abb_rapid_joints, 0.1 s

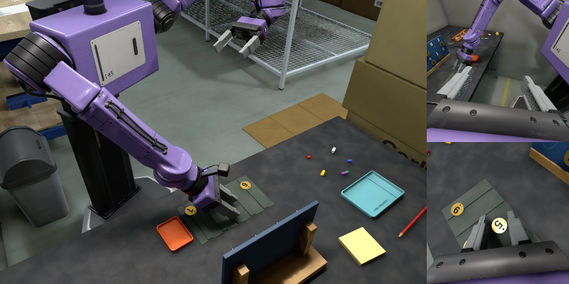R joints 124 22 20 93 51 -7 82, 643 -156 876, 53 42 -73, 61 -79 -1, 38. L joints 150 58 31 108 28 -77 101, 441 143 1139, -14 -92 -37, -97 21 -14, 94. Torso joints 719. Camera 904 -635 1554, -42 63 -65, 83 56 1
T_ROB_R: MoveAbsJ [123.5,21.7,19.7,92.8,51.2,-7.0,81.6], vmax, fine, tool0;
T_ROB_R: g_MoveTo 37.5;
T_ROB_L: MoveAbsJ [150.4,58.1,30.6,107.7,27.9,-76.8,100.9], vmax, fine, tool0;
T_ROB_L: g_MoveTo 94.0;
Set_torso [719.5];

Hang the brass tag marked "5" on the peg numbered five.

T_ROB_R: MoveAbsJ [122.6,25.3,26.6,97.2,48.6,11.9,80.3], vmax, fine, tool0;
